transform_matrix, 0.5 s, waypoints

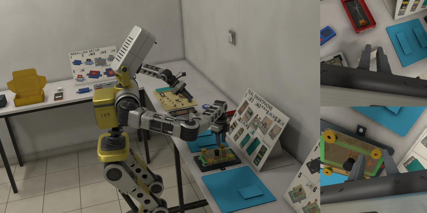R 508 -136 856, 0 0 -100, 73 68 0, 38. L 425 277 948, 63 -33 -70, -47 -88 0, 14. Base. Camera 119 -1704 1835, 5 91 -42, 99 -10 -10
right matrix: -0.681 0.732 -0.002 0.508 0.732 0.681 0.001 -0.136 0.002 -0.001 -1.000 0.856; gripper: 0.038
left matrix: 0.621 -0.469 0.627 0.425 -0.330 -0.883 -0.334 0.277 0.711 0.000 -0.704 0.948; gripper: 0.014
base: 0.000 0.000 0.000

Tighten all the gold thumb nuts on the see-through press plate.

right matrix: 0.363 0.932 -0.003 0.424 0.932 -0.363 -0.002 -0.147 -0.003 -0.003 -1.000 0.865
left matrix: 0.621 -0.469 0.628 0.425 -0.330 -0.883 -0.333 0.277 0.711 0.000 -0.704 0.948
base: 0.000 0.000 -0.001
